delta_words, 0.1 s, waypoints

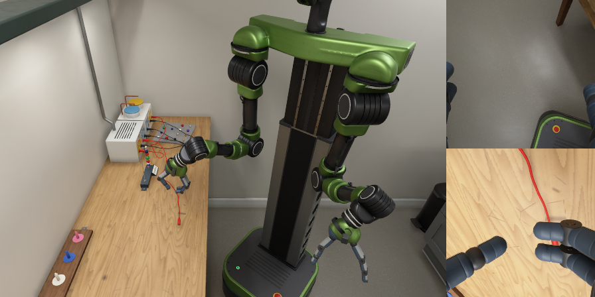R -188 868 911, -17 98 -13, 98 15 -15, 24, tips 0 -21 129, 12 20 131, -12 20 131. L 376 809 525, -11 85 -52, -88 16 44, 126, tips 0 75 145, 12 -74 147, -12 -74 147. Base. Camera 961, 2 58 82, 100 -3 0

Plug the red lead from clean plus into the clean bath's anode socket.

R right 28 down 31 near 79 tipaway 1 ccw 13 tipright 7 open 1t500500500i500500500m500500500 L right 0 B500500500
